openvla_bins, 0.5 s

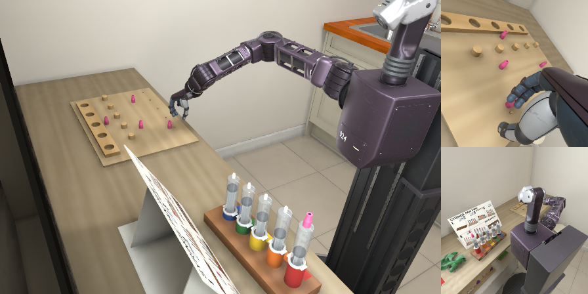R -149 -115 1322, -6 83 56, -82 -36 44, 28, tips 13 19 104, 20 60 105, 5 60 105, -9 34 55, -18 33 49. Base. Camera 765, 6 -82 -56

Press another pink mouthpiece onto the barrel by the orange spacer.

99 111 180 126 164 152 91 128 128 128 128 128 128 128 128 128 128 128 128 128 128 128 128 128 128
